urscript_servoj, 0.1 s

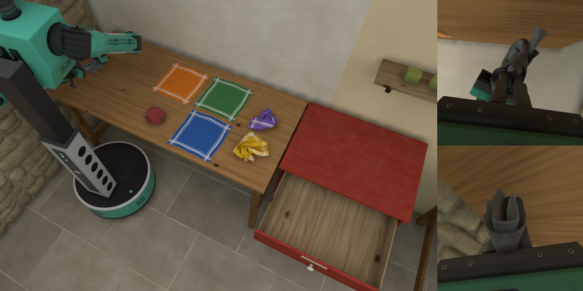R joints 52 5 -101 66 -92 41 -103, 457 146 898, -20 50 -84, -43 -82 -39, 18. L joints -29 12 -18 103 -44 -5 -137, 408 142 938, 89 -28 -36, 33 94 6, 11. Torso joints 938. Base. Camera -707 -1181 2385, 48 20 -85, 33 -94 -4
servoj([0.9025, 0.0918, -1.7671, 1.1599, -1.6089, 0.7239, -1.8032]) # right
rq_move(214) # right
servoj([-0.5017, 0.2062, -0.3193, 1.8035, -0.7762, -0.0841, -2.3928]) # left
rq_move(228) # left
set_torso([0.938])
set_base([0.000, 0.000, 0.0000])

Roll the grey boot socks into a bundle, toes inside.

rq_move(222) # right
servoj([-0.4791, 0.2046, -0.3270, 1.7854, -0.7746, -0.0894, -2.3893]) # left
rq_move(229) # left
set_base([0.000, 0.000, 0.0001])
